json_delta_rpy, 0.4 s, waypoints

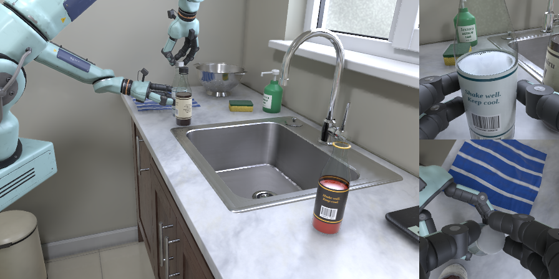R 779 -337 1117, 39 31 -86, 80 -57 16, 15, tips 0 -21 176, 15 8 173, -15 25 178. L 779 -337 967, 30 -93 -23, -95 -31 0, 51, tips 0 38 176, 15 -36 177, -15 -36 177. Camera -421 -767 1335, 90 22 -39, 25 -97 3

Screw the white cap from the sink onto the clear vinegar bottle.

{"right": {"position": {"x": 3.3, "y": -1.0, "z": -6.5}, "rotation": {"roll": 0.0, "pitch": 0.5, "yaw": -27.2}, "grip": 0.00, "thumb": {"thumb_x": 0.0, "thumb_y": 13.9, "thumb_z": -5.1}, "index": {"index_x": 0.0, "index_y": 0.6, "index_z": -0.1}, "middle": {"middle_x": 0.0, "middle_y": -22.9, "middle_z": -8.1}}, "left": {"position": {"x": 1.9, "y": 0.8, "z": -0.3}, "rotation": {"roll": 0.0, "pitch": 0.0, "yaw": 0.2}, "grip": 0.22, "thumb": {"thumb_x": 0.0, "thumb_y": -19.9, "thumb_z": -5.2}, "index": {"index_x": 0.0, "index_y": 14.6, "index_z": -3.1}, "middle": {"middle_x": 0.0, "middle_y": 15.5, "middle_z": -3.1}}}
